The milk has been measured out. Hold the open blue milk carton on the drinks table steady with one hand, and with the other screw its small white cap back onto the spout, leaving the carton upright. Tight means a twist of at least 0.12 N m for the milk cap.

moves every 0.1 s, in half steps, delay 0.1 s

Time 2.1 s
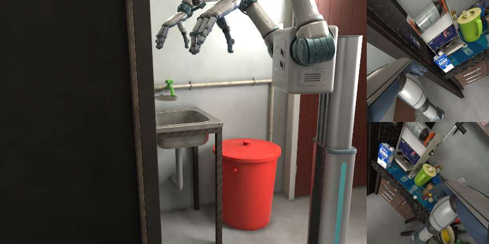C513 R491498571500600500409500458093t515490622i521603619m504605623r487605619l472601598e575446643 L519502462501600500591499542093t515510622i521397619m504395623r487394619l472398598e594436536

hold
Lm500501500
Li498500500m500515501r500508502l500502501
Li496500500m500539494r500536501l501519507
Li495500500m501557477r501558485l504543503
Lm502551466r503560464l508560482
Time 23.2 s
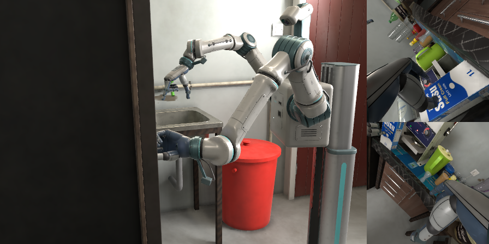C513 R491550571500600500409500458065t515490622i516603619m506536587r491532579l481532571e575498643 L471572456408500461539499408026t515483622i515422623m506464587r491468579l482468570e577506476

hold
Lt500502500i500496499m500499501
Lt500516502i501481496m499490512r499498504l500499503
Lt498534498i501461487m497459527r496476529l497491517
Lt499543489i503456478m496426522r495436536l490459532
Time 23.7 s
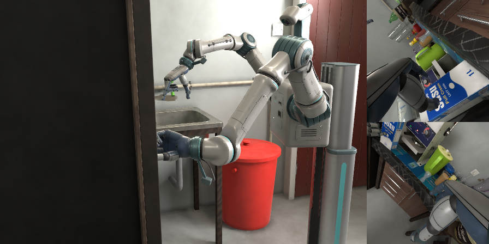C513 R491550571500600500409500458065t515490622i516603619m506536587r491532579l481532571e575498643 L471572456408500461539499408044t514492624i515410622m506458595r491467582l482468572e577506476

Lt499537483i506468480m499420504r495409515l487422515
Lt501522484m501448492r498430496l490423492
Lt502509490m501476491r502464488l495452479
Lt502503495i501498498m501490494r502485490l500483486
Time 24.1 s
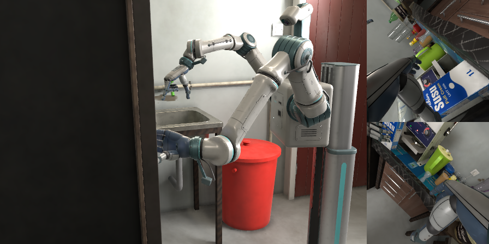C513 R491550571500600500409500458065t515490622i516603619m506536587r491532579l481532571e575498643 L471572456408500461539499408093t514536608i521371600m504375607r485378606l469388590e577506476

Lt501500499i500501501m500496498r502494496l500494493
L488500497t500492507i500512511m500511510r500509508l503506507
L470502493502500501500t500489509m500512510r500510509l503509509
L454504489t500488509i500513511m500512510r500511509l503510510
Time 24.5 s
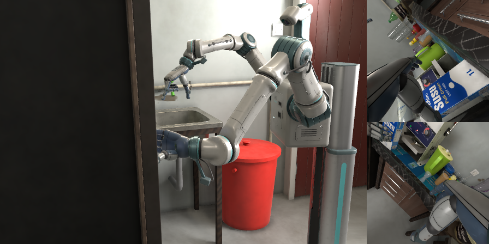C513 R491550571500600500409500458065t515490622i516603619m506536587r491532579l481532571e575498643 L469572456408500461539499408093t515533609i521376606m504376610r487376607l470383585e577507476

L446504483t500490506i500508505r500504503l501504504
L446500479t500496502i500507503m500505503r500504503l500503503
L449498476m500504502r500504503
L455498479t500500499i500502501r500504503
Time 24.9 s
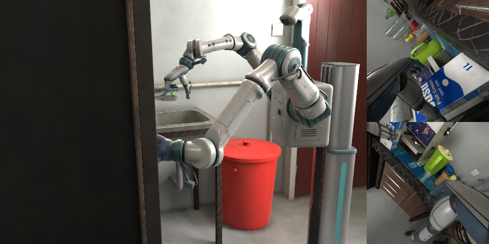C513 R491550571500600500409500458065t515490622i516603619m506536587r491532579l481532571e575498643 L458573452408500461539500408093t515522617i521388613m504385617r487383612l471390592e569512476

L464500483t500498500i500500501
L478500490t500496502
Lt500491503i500503501m500503501
Lt500498501i500501500m500500501
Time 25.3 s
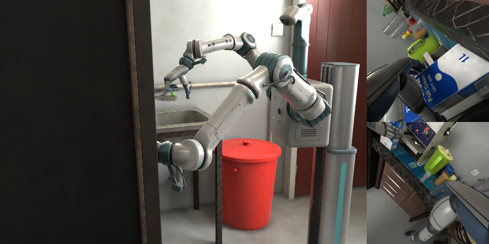C513 R491550571500600500409500458065t515490622i516603619m506536587r491532579l481532571e575498643 L451573449408500461539500408093t515519617i521388614m504387618r488387615l471391593e564518477

Li500499500m500499500
Lm500500501r500502501
Lt500490504i500510505m500512504r500512505l501510506
L501500498t500488504i500513506
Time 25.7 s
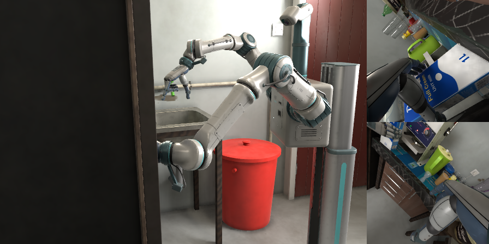C513 R491550571500600500409500458065t515490622i516603619m506536587r491532579l481532571e575498643 L451573449408500461539500408093t515517618i521389615m504388619r488388616l471391593e564518477

L501498498i500512505m500511503r500510503l500510506
Li500509503m500508501r500512501l500506504
Lt500507498i500497499r500510500
Lt500509497m500505500r500503500l500503502
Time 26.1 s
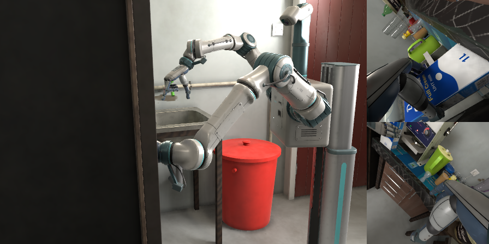C513 R491550571500600500409500458065t515490622i516603619m506536587r491532579l481532571e575498643 L451573449408500461539500408092t515508622i521400620m504402623r488404620l472403601e564517477

Lm500505500r500497500l500503501
Lt500503499i500499500m500499500r500499500l500501501
Lt500480504i500510503m500504500r500501500l500499500
Lt501462504i499519504m500509500r500504500
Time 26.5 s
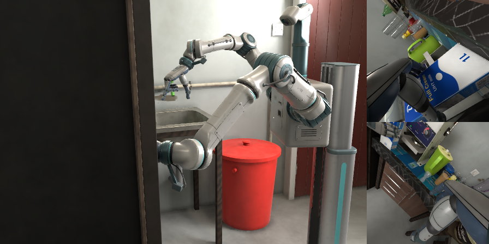C513 R491550571500600500409500458065t515490622i516603619m506536587r491532579l481532571e575498643 L451573448408500461539500408093t515515619i521397619m504405623r488404620l472405602e564517477

Lt502452500i499524504m500514500r500506501l500501501
Lt502457498i499522503r500506501
Lt502452496i499525503m500518499l500502501
Lm500517498l500502501
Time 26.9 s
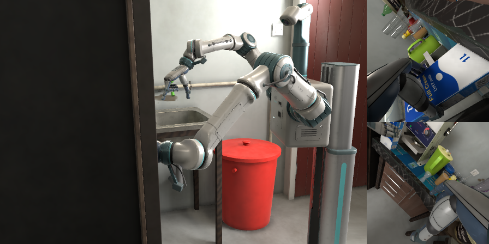C513 R491550571500600500409500458065t515490622i516603619m506536587r491532579l481532571e575498643 L451573448408500461539500408085t515505622i521403621m504407623r487406620l472406602e564517477

L500500500l500502501
Li500523502r500503500l500502501
Rt500501500i500499500
R506502501500490500500t500512500i499489503 L504492500
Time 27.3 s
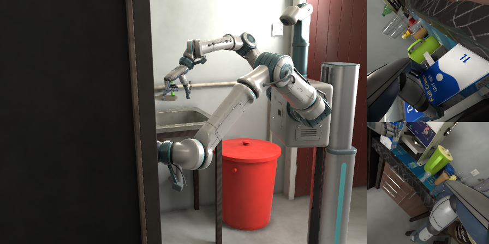C513 R491550571500600500409500458065t515490622i516603619m506536587r491532579l481532571e575498643 L451573449408500461539500408085t515506623i521404621m504409623r487408620l472408603e564517477

R516508503500472500500t500512500i499490503 L512480503
R525512508500454500500t500511500 L530472512500504500500t501451495i499521502r500504500l500502501
R533514509500444500500t500512500i500490502 L550470521499510502500
R537514511500438500500t500505500i500499500r500500499 L563478534499516502500t497450495l500502501e547464489
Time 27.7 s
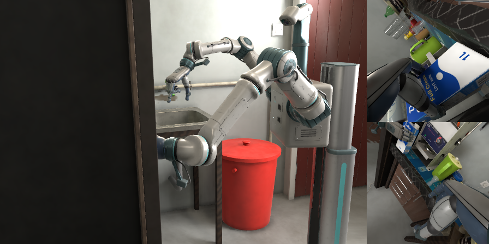C513 R495552572500600500422500437047t515503622i515593621m506536587r491532579l481532571e574502650 L456570450407501463537500407084t518506623i521405621m505409623r487409620l472409604e567514477

R538516509500434500500t501512500i501487502m500499498r500499497l501500498 L568484548499522502500
R536518508499432497500t500500499i500495501m499500500r500500499l501500500e470560539 L563494563499526502500
R535518510499432497500t500499500m500500501e470558526 L553504574500530500500t496451495i500522502r501504500l501502501
R535518510501434498500t499498500i499500500r500500501e473548514 L544516576500530500500
